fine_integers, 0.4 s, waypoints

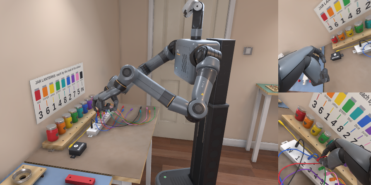R 646 -78 102, 5 -1 -100, 98 -20 5, 0, tips 24 40 123, 25 59 123, 6 44 75, -13 40 66. L 592 249 227, 1 1 -100, -100 -2 -1, 8, tips 17 -29 108, 25 -64 109, 6 -43 75, -13 -40 67. Base. Camera 597 1139 617, -17 -93 -31, -98 17 1
64616,-7805,10162,23982,19624,511,0,2382,4045,12268,2464,5907,12264,560,4398,7459,-1312,4028,6633,59234,24864,22708,-22326,21984,-5,804,1723,-2901,10793,2548,-6374,10895,560,-4336,7492,-1311,-4032,6668,0,0,0

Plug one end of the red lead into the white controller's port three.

64570,-7764,9942,23978,19636,557,0,2439,4709,12048,2464,5299,12050,560,4395,7465,-1305,4028,6642,59281,24881,22815,-22417,22028,-27,867,1637,-2976,10703,2500,-6374,10821,560,-4390,7434,-1328,-4027,6574,14,0,-2
